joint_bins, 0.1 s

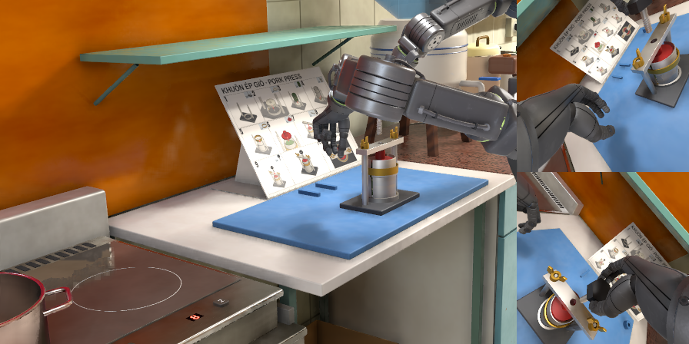R joints 141 21 -120 109 94 -53 73, 494 -2 249, 4 1 -100, 97 25 4, 35, tips 13 16 104, 20 63 105, 6 64 105, -9 35 47, -18 35 43. L joints 133 64 -123 123 88 -55 37, 475 207 186, -1 0 -100, -91 41 1, 21, tips 12 -22 105, 20 -56 105, 5 -56 105, -8 -34 56, -18 -33 50. Torso joints 703. Base. Camera -406 1464 533, 64 -73 -24, -76 -65 -5

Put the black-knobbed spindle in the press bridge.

128 128 128 128 128 128 129 62 128 128 128 128 128 128 128 128 128 128 128 128 128 128 128 128 128 128 128 128 128 128 69 128 128 128 128 128 128 128 128 128 128 128 128 128 128 128 128 128 128 128
